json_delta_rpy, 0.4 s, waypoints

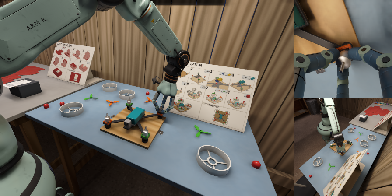R 452 -275 64, -9 15 -98, 58 -80 -18, 16, tips 0 -14 145, 14 8 146, -15 8 146. Base. Camera -109 -419 406, 83 33 -45, 40 -92 7

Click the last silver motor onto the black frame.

{"arm": {"position": {"x": 0.7, "y": 0.0, "z": -9.9}, "grip": 0.01, "thumb": {"thumb_x": 0.0, "thumb_y": 16.5, "thumb_z": -8.5}, "index": {"index_x": -24.5, "index_y": -12.5, "index_z": -15.5}, "middle": {"middle_x": 27.0, "middle_y": -13.0, "middle_z": -18.5}}, "base": {"forward": -0.1, "left": -0.2, "turn_left": 0.0}}
